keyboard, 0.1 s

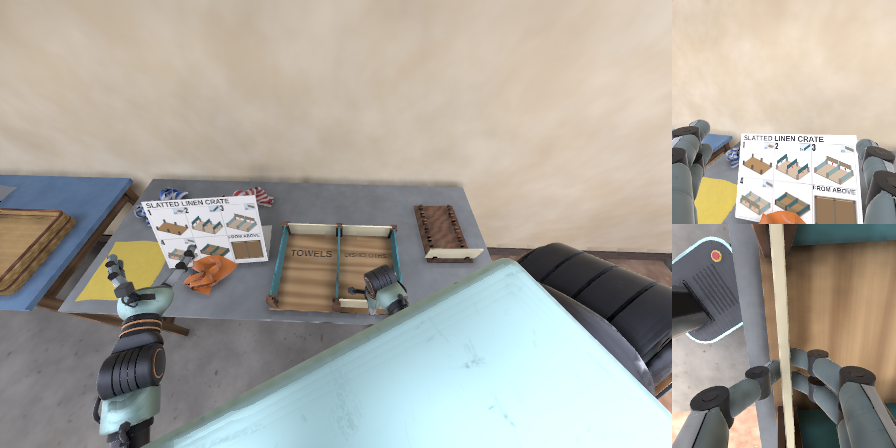R 123 816 230, 1 100 3, 5 -3 100, 2, tips 0 -9 145, 12 10 146, -12 10 146. L -420 469 237, -32 5 95, 94 17 31, 126, tips 0 75 145, 12 -74 147, -12 -74 147. Base. Head -25 55. Camera 903, 0 82 57, 100 0 0

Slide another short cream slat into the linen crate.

R> f3 x2
